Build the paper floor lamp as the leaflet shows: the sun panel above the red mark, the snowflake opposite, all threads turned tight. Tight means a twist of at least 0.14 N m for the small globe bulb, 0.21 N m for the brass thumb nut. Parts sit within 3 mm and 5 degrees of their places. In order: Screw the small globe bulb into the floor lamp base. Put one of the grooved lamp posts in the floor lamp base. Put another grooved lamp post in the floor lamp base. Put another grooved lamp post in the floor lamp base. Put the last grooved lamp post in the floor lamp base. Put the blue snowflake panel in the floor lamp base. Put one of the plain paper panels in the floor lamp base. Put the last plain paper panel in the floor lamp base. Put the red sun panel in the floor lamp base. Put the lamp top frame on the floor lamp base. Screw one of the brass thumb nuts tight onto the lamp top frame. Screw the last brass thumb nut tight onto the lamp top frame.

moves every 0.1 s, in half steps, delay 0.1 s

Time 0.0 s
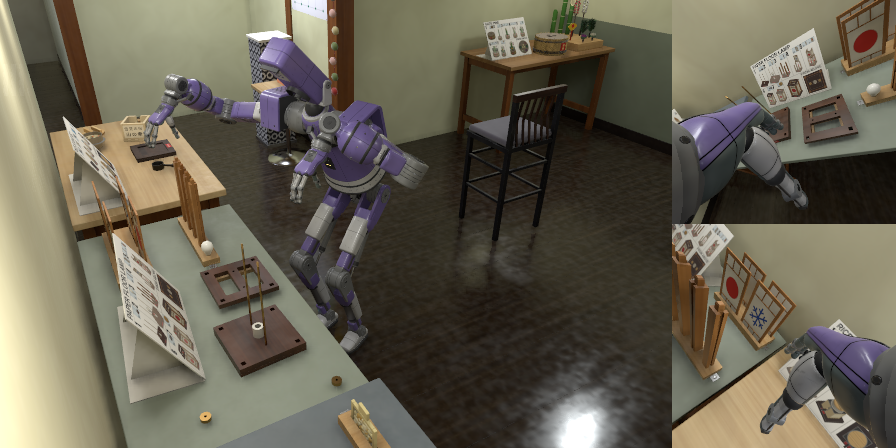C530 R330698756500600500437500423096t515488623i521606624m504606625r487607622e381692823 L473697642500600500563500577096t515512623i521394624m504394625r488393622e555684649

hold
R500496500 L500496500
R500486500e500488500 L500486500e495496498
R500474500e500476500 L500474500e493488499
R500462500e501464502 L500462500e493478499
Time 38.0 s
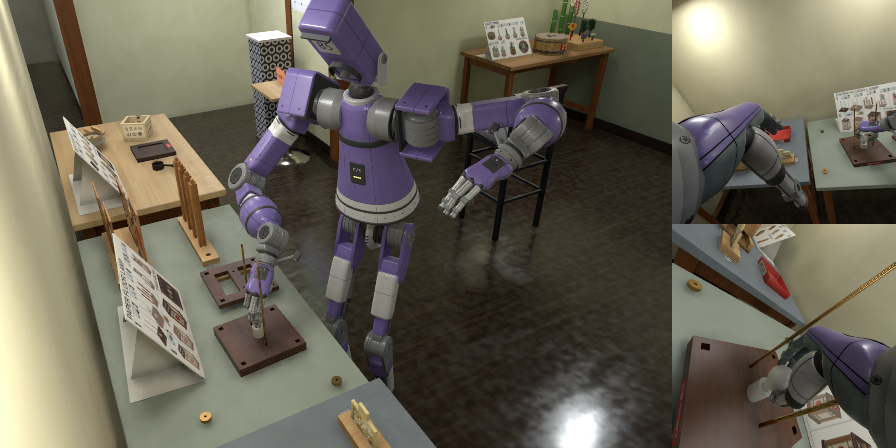C530 R441746552475595484486480403035t515521624i524572625m506572625r490540566e426693652 L567649531459591506566526571096t515512623i521394624m504394625r487393622e635620611

R501500493500598500500t501514497m500492498r500500497e606546430
R498500492501610502500r500500497
R498500492502610504500t501511498i500496499m500494498r500500498
R499500494502588504500t501504500i500499500m500499500r500500501
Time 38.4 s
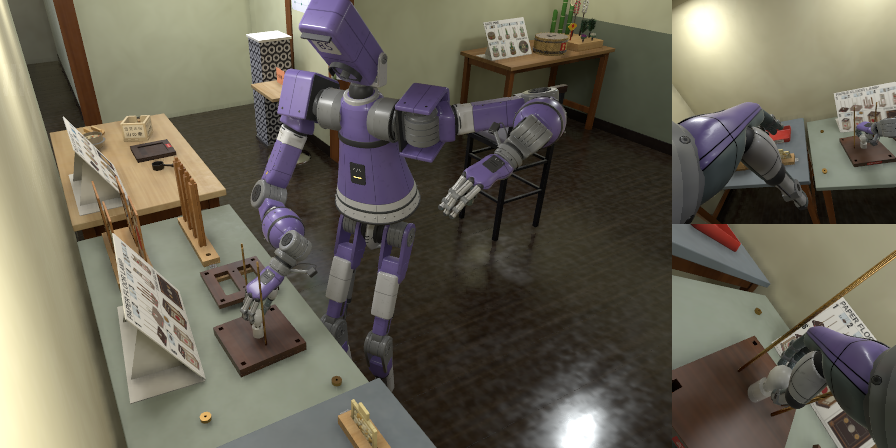C530 R441746552471596505424480439034t514522624i523571625m506571625r490540561e453702634 L568649531459591506566526571096t515512623i521394624m504394625r487393622e635620611

R501500497501560502500t501500500i500501500m500501500r500500502e546476430
R500498500499512503500t501499500i500502500m500502500e490484480
R499498503501468502500t501498500i500503500m500502500
R500500504500428500500t500498500i500503500m500503500
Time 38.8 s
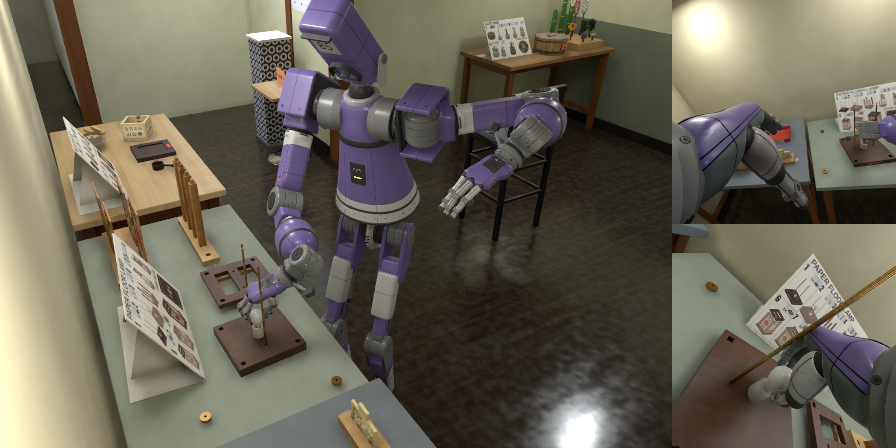C530 R441746551473595514408479466037t514520624i524572625m506573625r490540562e457699626 L568649531459591506566526571096t515512623i521394624m504394625r487393622e635620611

R499502507499402498500t500498500
R499500507499392498500
R499498507500394500500t500504500i500498500m500497500r500500504
R498498505499412498500t500506500i500496500m500495500
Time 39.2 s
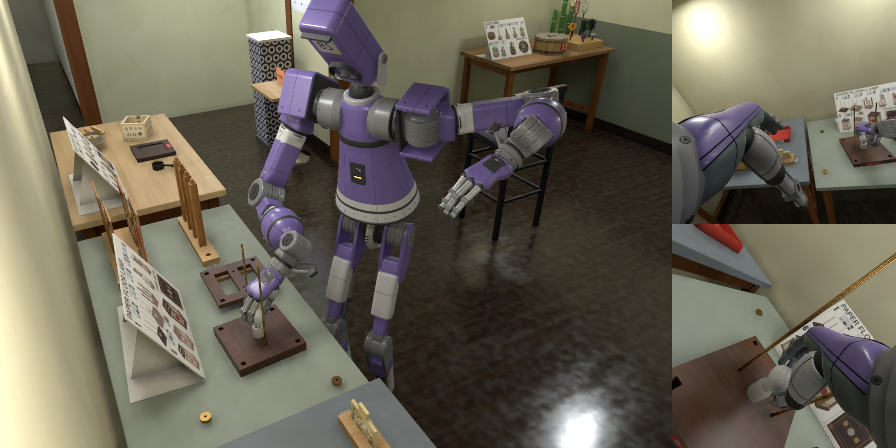C530 R441746552470595496447480417042t515518624i524575625m506575625r490540563e439699644 L567649531458591506566526571096t515512623i521394624m504394625r487393622e635620611

R497498504499438498500m500495500r500500503
R498498501499466498500t501500500i500496500m500499500
Rt500503499i500499500m500498499
R500500500499498498500t500509498i499497499m500495498r500500498
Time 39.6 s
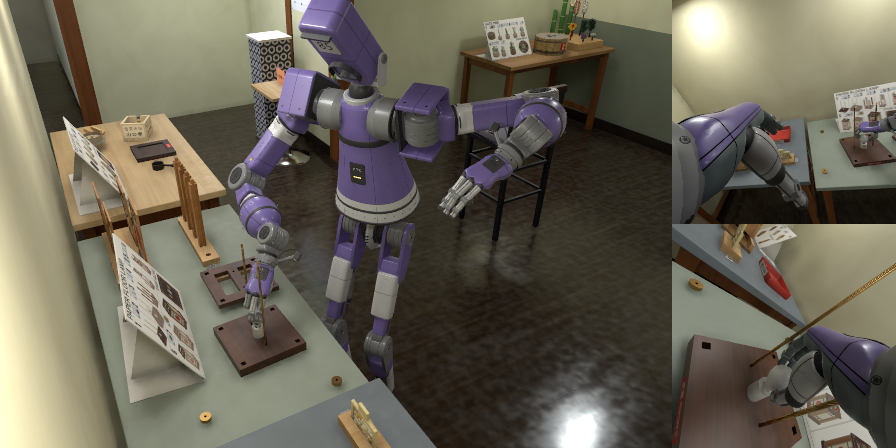C530 R441746552476595482493480402037t515521625i524572625m506572626r490540566e425692653 L567649531459591506566526571096t515512623i521394624m504394625r487393622e635620611

Rt501516497i499495499m500493498r500500497
hold
Ri500494499m500493498r500500497
Rm500492498r500500497
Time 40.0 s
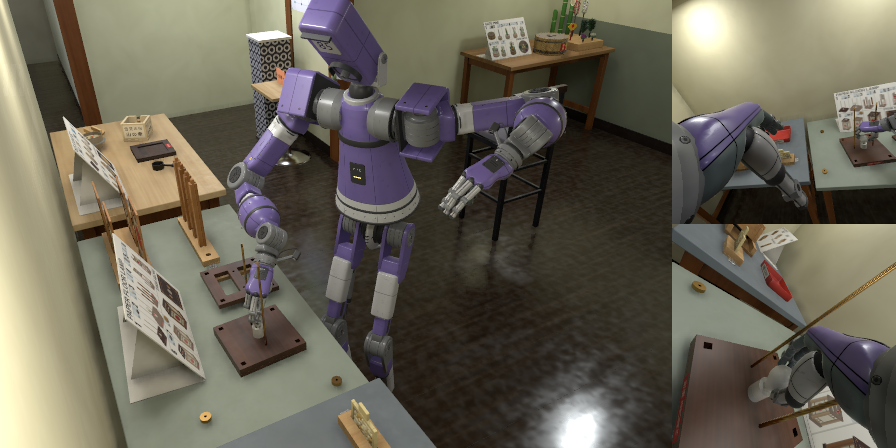C530 R441746552476595482493479402034t515523624i524572625m506572625r490540563e425692653 L567649531459591506566526571096t515512623i521394624m504394625r487393622e635620611

R499498498
R499498498500504500500t500514497i499494499r500500497
R499498498500522500500e517512489
R500498496500546500500
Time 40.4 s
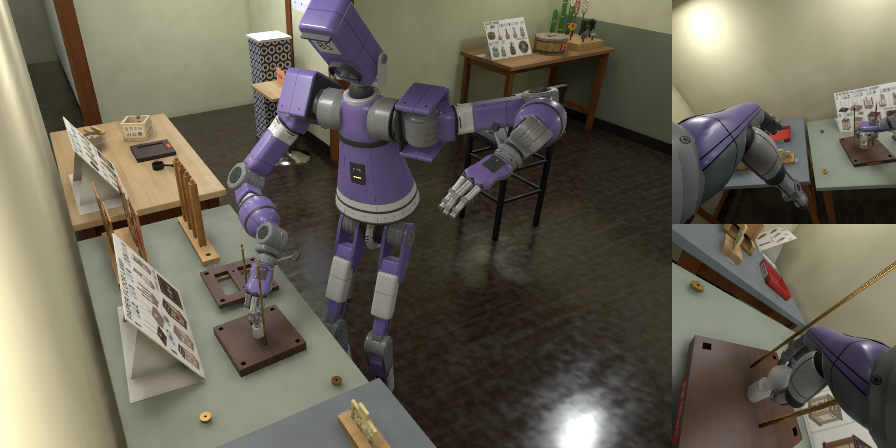C530 R441746552476595483490480403034t515523624i524572625m507571625r490540560e425692653 L567649531459591506566526571096t515512623i521394624m504394625r487393622e635620611

R501500493499576503500r500501497
R501500493499598503500e604544430
R498500492501610502500
R498500492501606502500t501512498i499497500m500496499
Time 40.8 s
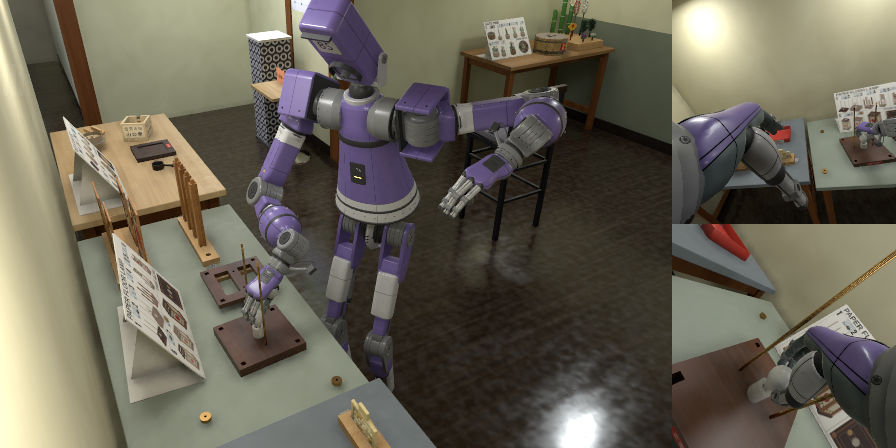C530 R441746552470595499437479425034t514522624i524571625m507571625r490541557e440700644 L568649531459591505566526571096t515512623i521394624m504394625r487393622e635620611

R499498494501588502500t501505499i500499500m500499500r500500501
R498498496501560502500t501500500i500501500m500501500
R500498500501512502500t501499500i500502500m500501500
R501498502501466502500t501499500i500503500m500502500e463508534
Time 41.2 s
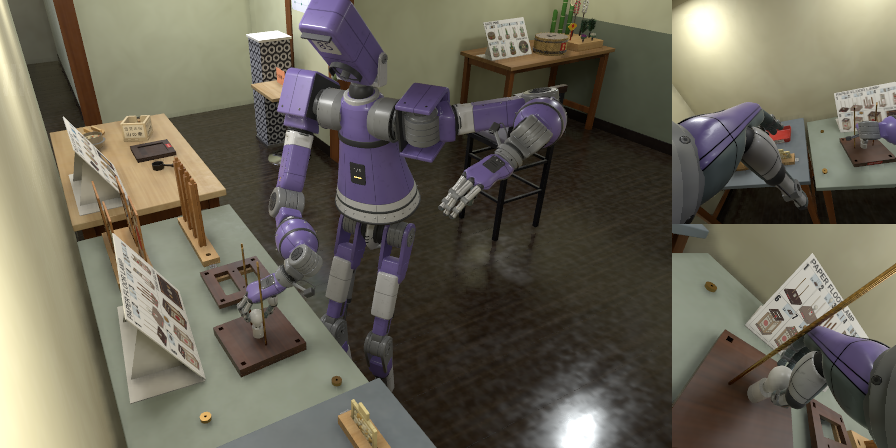C530 R441746551474595515407480469036t514520625i524571625m507571625r490541557e459700626 L568649531459591506566526571096t515512623i521394624m504394625r487393622e635620611

R500502504500426500500t500498500i500503500m500503500
R498502505500402500500t499497500i500503500m500504500
R499502507500390500500i500501500m500503500e384482598
R500500509499392498500t500502500i500498501m500496500r500499508
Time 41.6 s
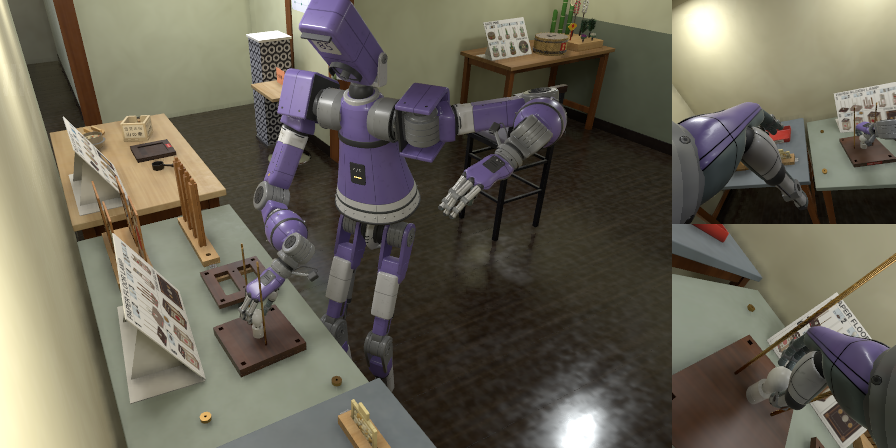C530 R441746551469595495447479418043t514517625i524575625m507576626r490541558e440700644 L567649531458591506566526571096t515512623i521394624m504394625r487393622e635620611

R499500507501410497500t501502500i500496501
R500500504499438498500i500495500m500495500
R499500503499466498500i500493500m500494500
R501500502501492497500i500497500m500494500r500500501
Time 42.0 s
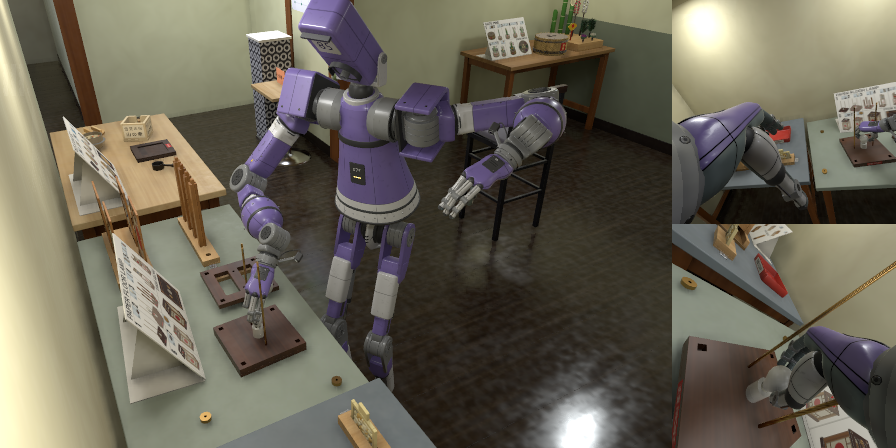C530 R441746552475595482490479403038t515518625i524572626m507571626r490540565e427693652 L567649531459591506566526571096t515512623i521394624m504394625r487393622e635620611

R502500499499520498500t500506499i499496499m500497499
R504502498500546500500t501511498i499494498m499496498r500500498e543530479
R503502496500574500500t501516497i499492498m499494497r500500497
R502502495500598500500t502514497
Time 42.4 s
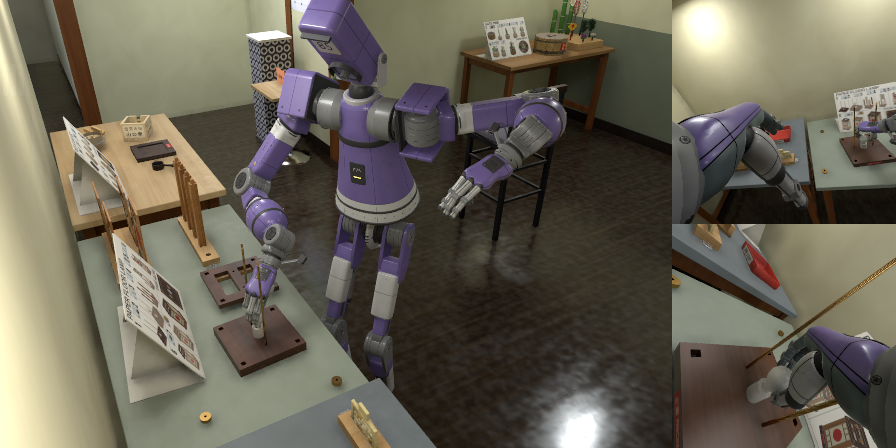C530 R441746552471595490463479410034t514520624i524570625m506569625r490540564e434698648 L567649531459591506566526571096t515512623i521394624m504394625r487393622e635620611

R501502493500612500500t502515497i499491498m500493497r500500497e619530407
R501500493501606502500t502511498i499494498m500495498
R500500496501590502500t501504500i500498500m500498500r500500501
R503500496501560502500t501500500i500501500m500501500e551478432
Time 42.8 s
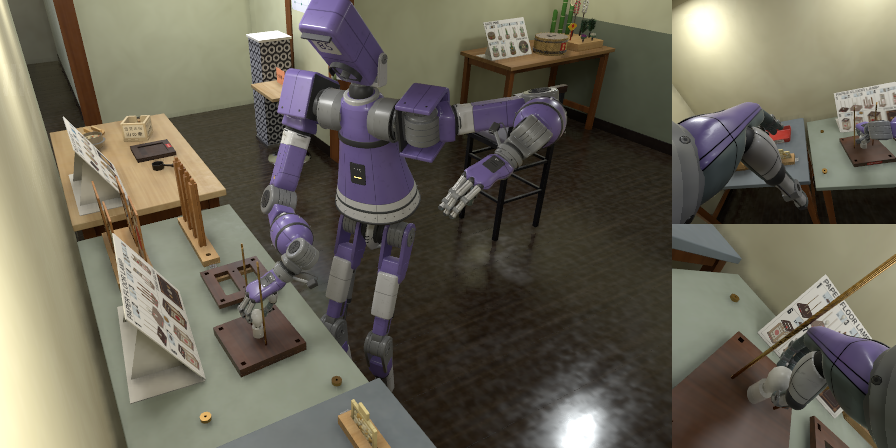C530 R441746551472595510414479453034t513520624i524569625m506569625r490540562e452701634 L568649531459591506566526571096t515512623i521394624m504394625r487393622e635620611

R502500499500514500500t501499500i500502500m500502500e497484477
R501500502500466500500t501498500i500502500m500502500
R500500504500428500500t501498500i500503500m500502500
R501502506500402500500t500497500i500504500m500503500
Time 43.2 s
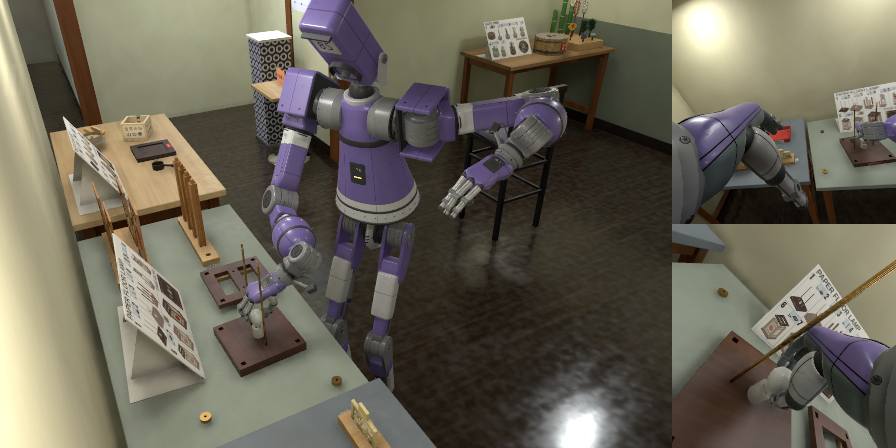C530 R441746551471595509415479452038t514518624i524572625m506571625r490540564e454699629 L568649531459591506566526571096t515512623i521394624m504394625r487393622e635620611

R500500509500392500500
R500500509500394500500t501505500i500496500m500497500r500500502
R498498505499414498500t501507500m500495500
R496498502499436498500r500500502
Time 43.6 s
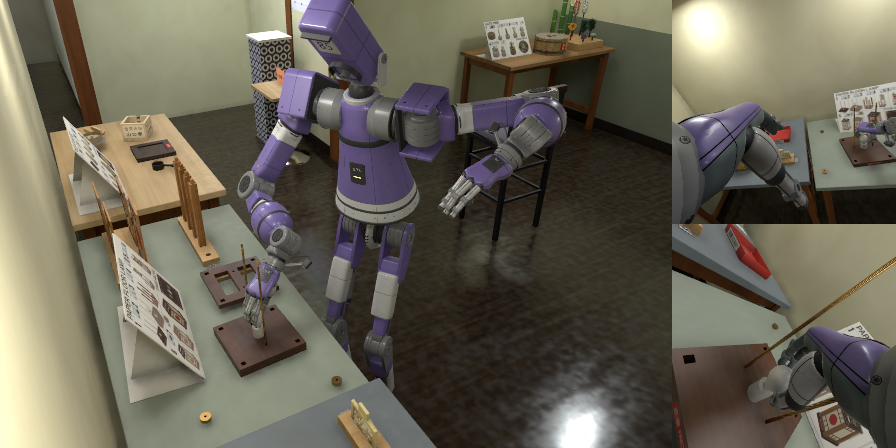C530 R441747552472595487472479406039t514518624i524573625m506572625r490540565e433697648 L567649531459591506566526571096t515512623i521394624m504394625r487393622e635620611

R498500501499466498500t501502500i499500500m501501500
R500500500499492498500t500505499i499497499m500498499
R502500499499522498500t500511498i499494499m500495498r500500497e515512490
R501500497500546500500t501515497i499492498m500492497
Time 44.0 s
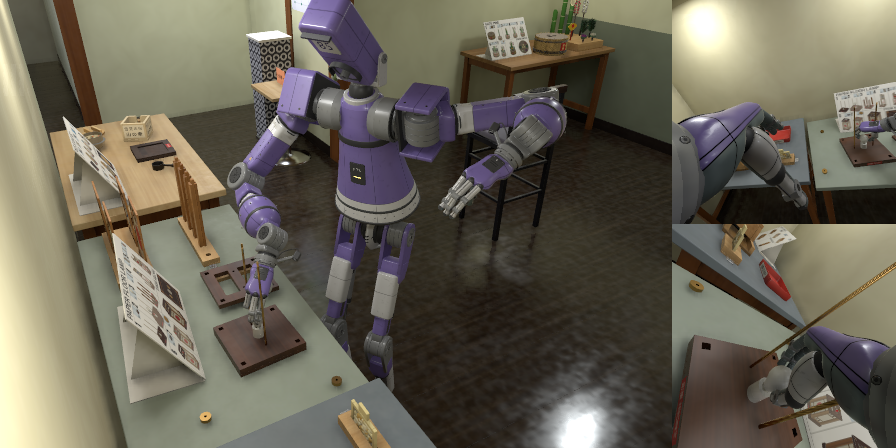C530 R441746552475595482490479403035t515521624i524572625m506571625r490540566e425692653 L567649531459591506566526571096t515512623i521394624m504394625r487393622e635620611

R502500495500574500500
R501500493500598500500i499492498m500492498r500500497e606546430
R498500492500610500500
R498500492501610502500t502511498i500495499m500495499
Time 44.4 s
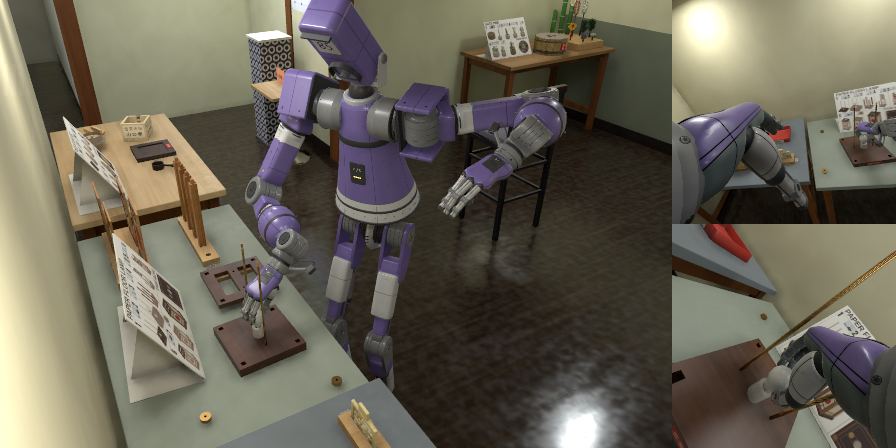C530 R441747551471596501429479432034t514521624i524570625m506569625r490540561e446701639 L568649531459591506566526571096t515512623i521394624m504394625r487393622e635620611

R500500496501588502500t501504500i500499500m500499500r500500501
R501500497501560502500t501500500i500501500m500501500r500500502
R502500499501512502500t501499500i500502500m500502500e509492482
R501500502501466502500t501499500i500503500m500502500
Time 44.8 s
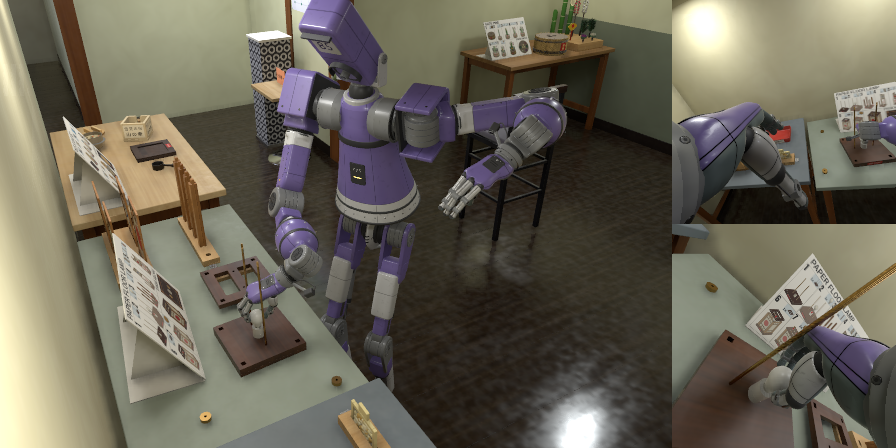C530 R441747551474595514407479468036t513520624i524571625m506571625r490540562e458700626 L568649531459591506566526571096t515512623i521394624m504394625r487393622e635620611

R500500504500428500500t500498500i500503500m500502500
R499500507500402500500t500498500i500503500m500503500e400504595
R499500507500392500500t500498500
R499500507500392500500t501505500i500498500m500497500r500500503
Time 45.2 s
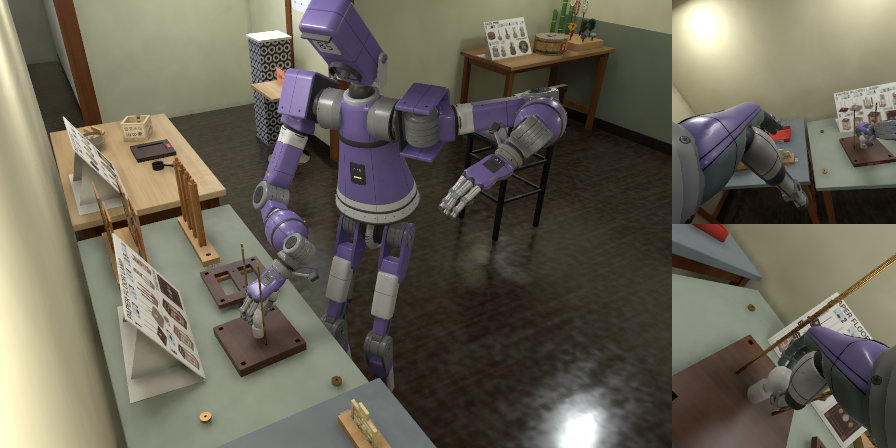C530 R441747551469595498439479424041t514518624i524574625m506574625r490540563e445701639 L568649531458591506566526571096t515512623i521394624m504394625r487393622e635620611

R499500507499412498500t501506500i500496500m500495500e402452560
R497498504499436498500t501506500
R496498502501464497500t500501500i500496500m500501500
Rt500504499i499499500m500498499
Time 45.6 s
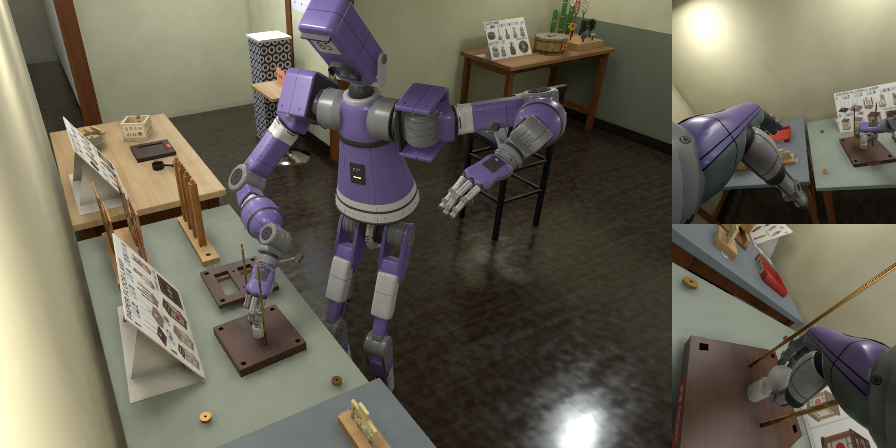C530 R441747552474595482491479403036t515521625i524572625m506571626r490540566e426693652 L567649531459591506566526571096t515512623i521394624m504394625r487393622e635620611

R500500500499498498500t500510498i499497500m500496499r500500498
Rt500516497i499494499m500492498r500500497
hold
Rt500515497i499492499m500492498r500500497
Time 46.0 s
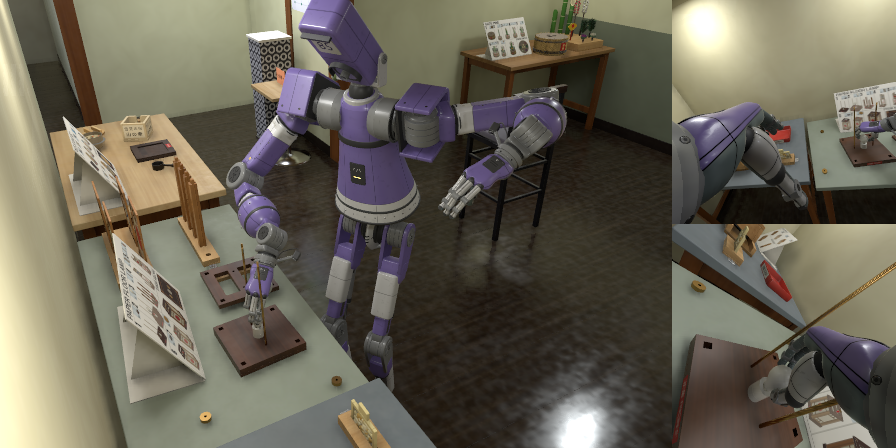C530 R441747552476595481493479403034t515523624i524572625m506571625r490540563e424691653 L567649531459591506566526571096t515512623i521394624m504394625r487393622e635620611

Rr500500497
hold
R499500498500504500500i499493498r500500497
R499500498500524500500
R500500496502548499500
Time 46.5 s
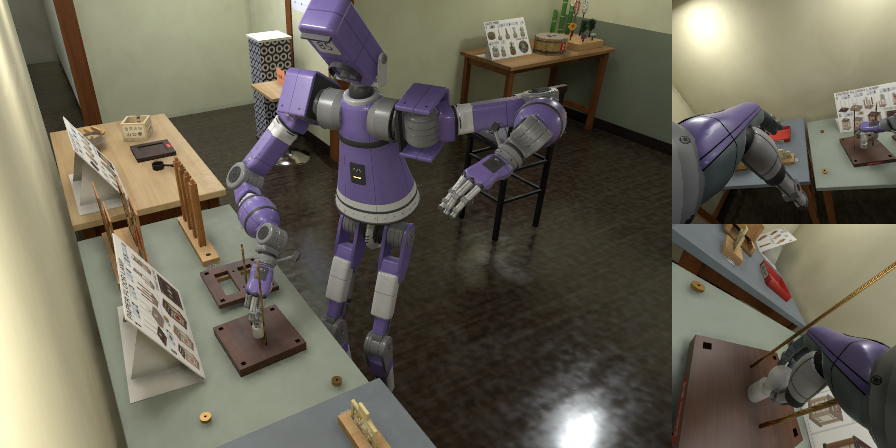C530 R441747552476595482490479403033t515522625i524571625m506571625r490540559e426693652 L567649531459591506566526571096t515512623i521394624m504394625r487393622e635620611

R499500494503576501500r500501498
R498500492501598502500e603542429
R498500492501610502500e614526405
R498500492501606502500t501512498i500496500m500495499e608504399
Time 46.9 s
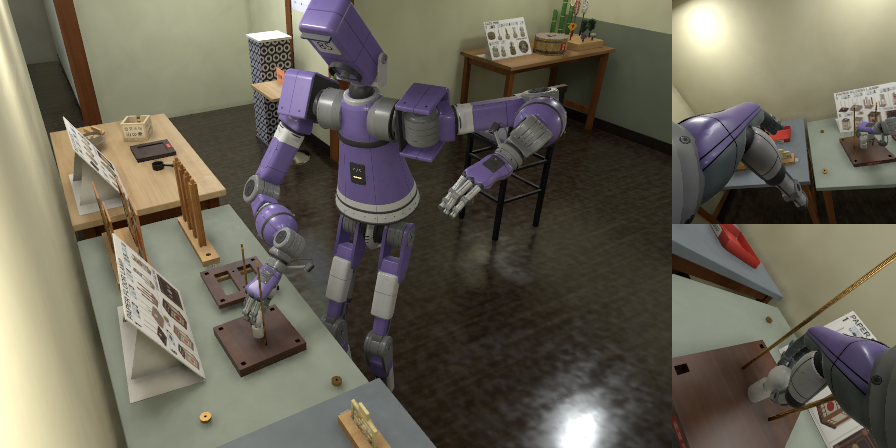C530 R441747552471596499436480426034t514521625i523570625m506570625r490541557e446701638 L568649531459591505566526571096t515512623i521394624m504394625r487393622e635620611

R497500495501586502500t500505499i500499500m500499500e588488412
R498498496501560502500t501500500i500501500m500501500r500500501
R500500500501512502500t501499500i500502500m500502500
R501500502501466502500t501499500i500503500m500502500
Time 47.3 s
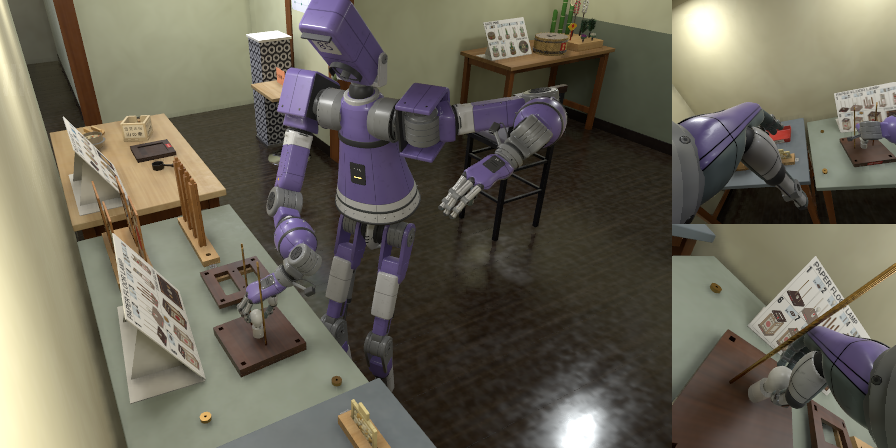C530 R441747551474596515407480468035t514520625i524571625m506571625r490541557e458699626 L568649531459591506566526571096t515512623i521394624m504394625r487393622e635620611

R500500504500426500500t501498500i500503500m500503500
R498500505500402500500t500497500i500504500m500504500e396504596
R499500507500392500500t500497500i500502500
R499502507499392498500t500503499i500497500m500496500r500499508
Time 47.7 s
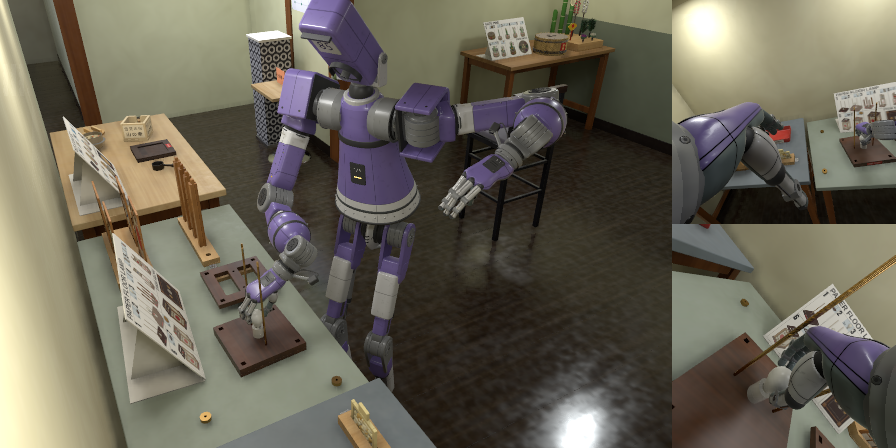C530 R441746551469595502431479430042t515517625i524574625m506574625r490541558e446701639 L568649531458591506566526571096t515512623i521394624m504394625r487393622e635620611

R501500506499410498500t500503500e403452562
R500498504499436498500t500502500i500495500
R501498502499466498500i500496500m500495500
R501502502501492497500i500501500m500495500
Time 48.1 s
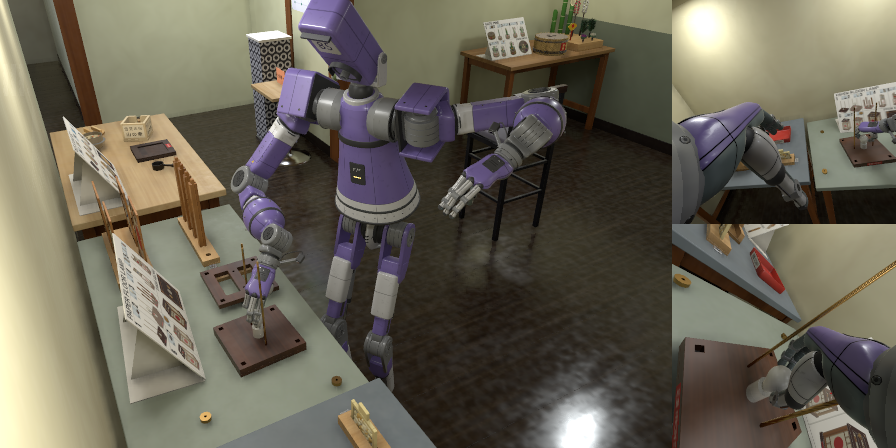C530 R441746552474595483487479403038t515519625i524572625m506571625r490540565e426693652 L567649531459591505566526571096t515512623i521394624m504394625r487393622e635620611

R502502499501520497500t500505499i500499499m500498499
R502502499499546498500t501510498i499496499m500496498r500500498
R503502496500574500500t501515497i499493499m500494497r500500497e577544457
R501500493501598502500
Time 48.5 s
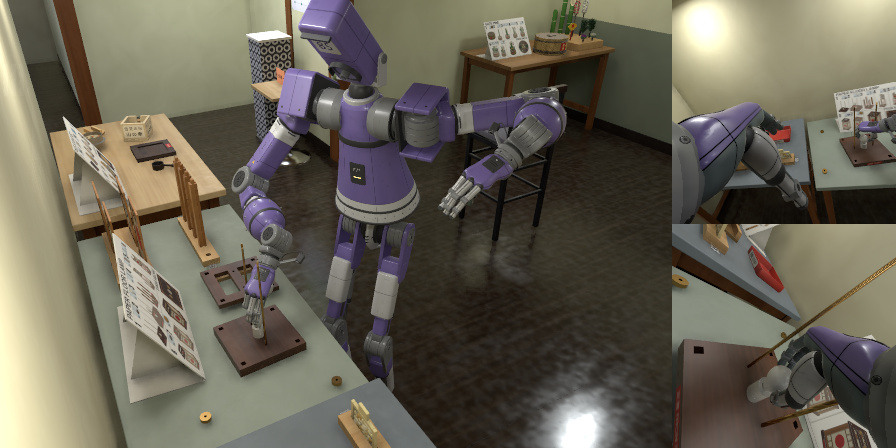C530 R441747552473595486476479405035t514520624i524571625m507570625r490540566e430696651 L567649531459591506566526571096t515512623i521394624m504394625r487393622e635620611

R501500493501610502500t502514498i499493499m499492498r500500497
R501500493501608502500t502511498i500495499m499495499e612504397
R501498493501590502500t501504500i500499500m500499500r500500501
R502498495501562502500t501500500i500501500m501501500e551476428
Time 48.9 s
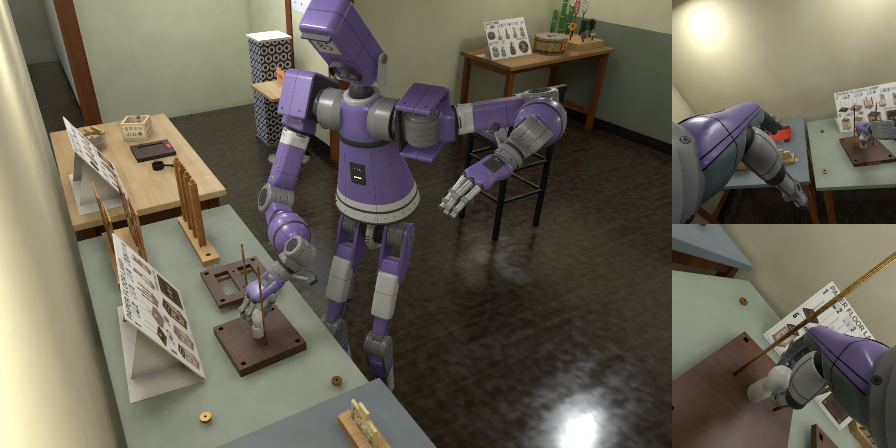C530 R441747551472595510414480453034t513520624i524570625m506568625r490540562e456700629 L568649531459591505566526571096t515512623i521394624m504394625r487393622e635620611

R503498496499514503500t501499500i500502500m501502500e498486479
R503498501499466503500t501498500i500503500m500502500
R500500504500428500500t500498500i500503500m500502500
R499502507501404497500t500498500i500503500
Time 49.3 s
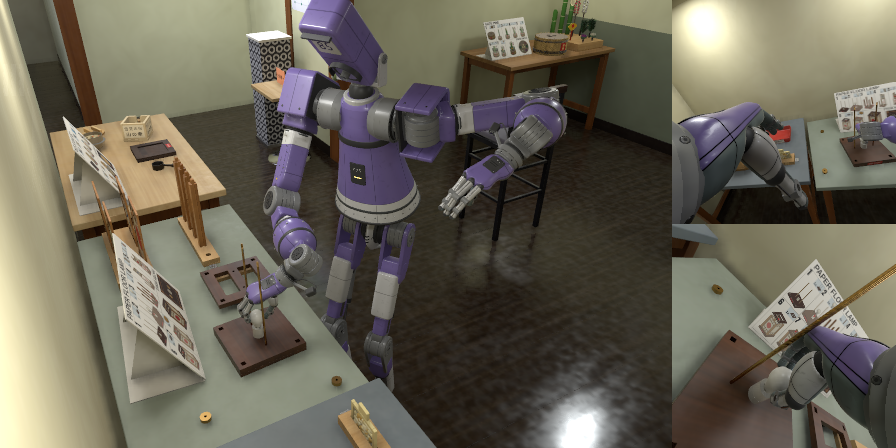C530 R441747551472595512412479458038t514518624i524572625m507571625r490540564e454699628 L568649531459591506566526571096t515512623i521394624m504394625r487393622e635620611

R497500508502390499500
R499500507500394500500t501505500i500498500m500497500r500500502
R498500505499412498500t501507500i500496500m500495500
R497498504498438496500m500495500r500500502
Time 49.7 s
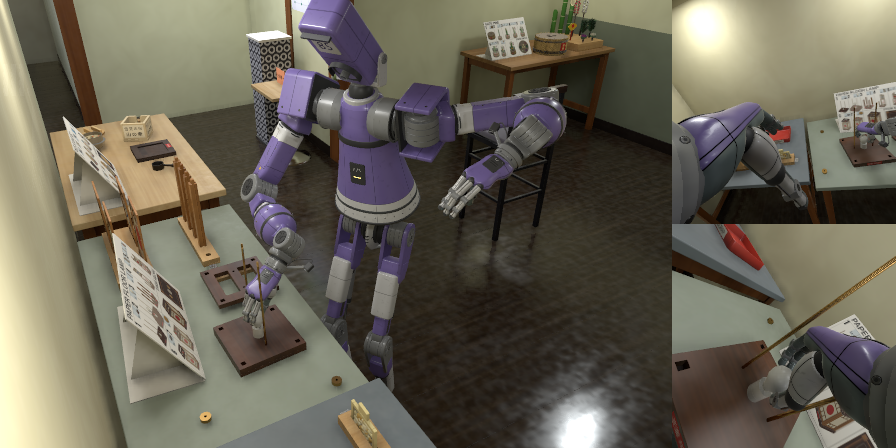C530 R441747552471595491464480409041t514517624i524574625m507572625r490540564e433697648 L567649531458591506566526571096t515512623i521394624m504394625r487393622e635620611

R498498501498466496500t500501500i500496500m500500499e461470515
R500500500499492498500t500505499i500498500m500497499
R502500499500520500500t500511498i499496499m500494498r500500497
R501500497500546500500t501516497i499494499m500492498
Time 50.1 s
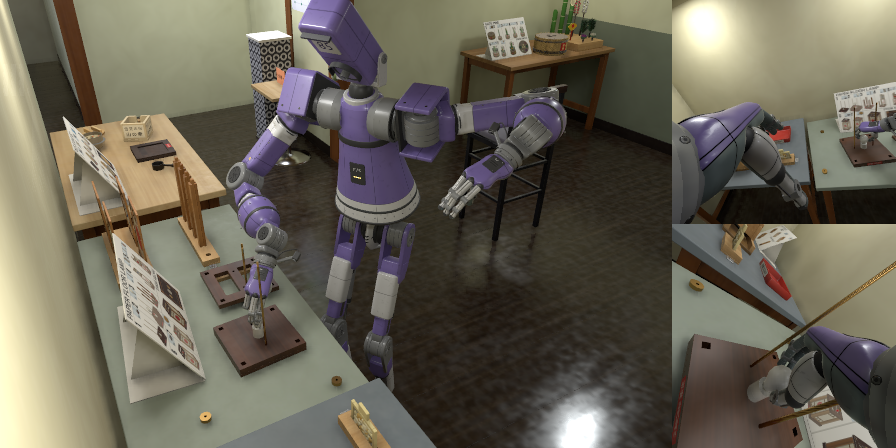C530 R441747552475595483489479403036t515521625i524572626m507571625r490540566e426693652 L567649531459591506566526571096t515512623i521394624m504394625r487393622e635620611

R502500495500576500500
R501500493500598500500t502516497i499494499m499491498r500500497e603544429
R500500491501610502500m499492498
R498500492501608502500t502512498i500496499m500494498
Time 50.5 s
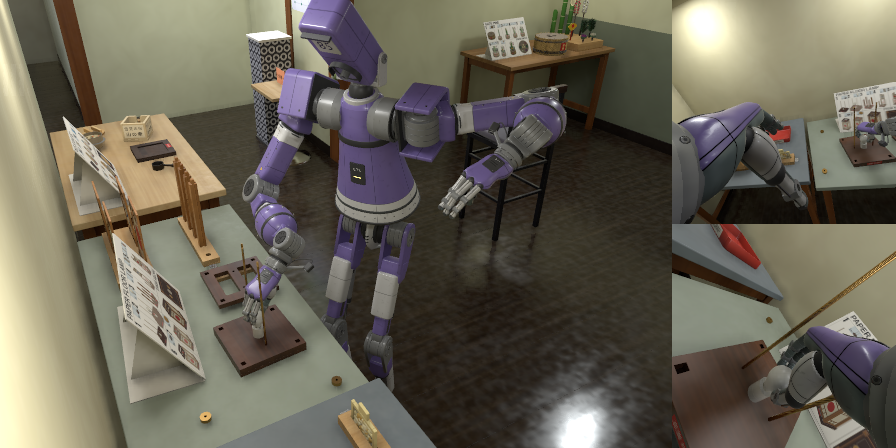C530 R441747552471596499437480425034t514521625i523570625m506569625r490541562e446701639 L568649531459591506566526571096t515512623i521394624m504394625r487393622e635620611

R499500494501590502500t501505499i500499500m501499499r500500501
R500498496501562502500t501500500i500501500m501501500r500500502
R502498499501512502500t501499500i500502500m500502500e507492483
R501500502501466502500t501498500i500503500m500502500
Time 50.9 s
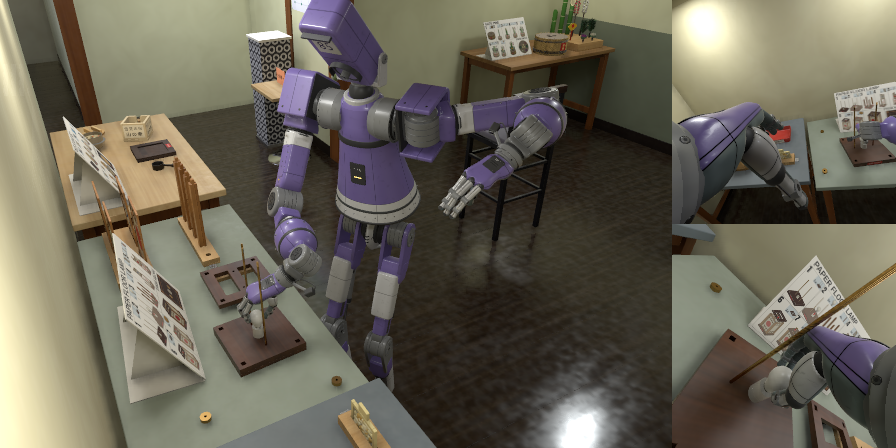C530 R441747551474595515407480468035t513520625i523571625m507570625r490540562e459699626 L568649531459591506566526571096t515512623i521394624m504394625r487393622e635620611

R500500504500428500500t500498500i500503500m500502500
R499500507499402498500t500497500i500504500m500504500
R499500507500392500500t500497500m500503500e382482599
R499500507500392500500t501505500i500497500m500496500r500500503
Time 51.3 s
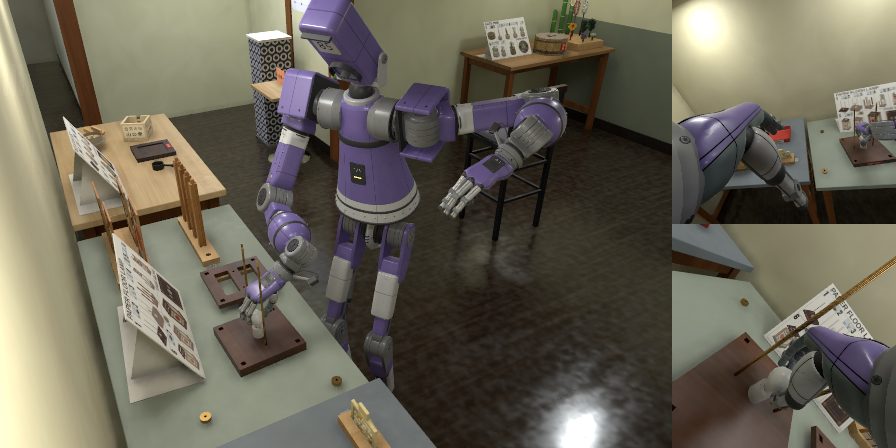C530 R441747551470595502431480431041t514517625i523574625m507573625r490541563e446701639 L568649531458591506566526571096t515512623i521394624m504394625r487393622e635620611

R498500505499414498500t501507500
R497498504498436496500
R499498503498466496500t500501500i500496500r500500501
R498498501499488498500t500505499i500499500m499497499
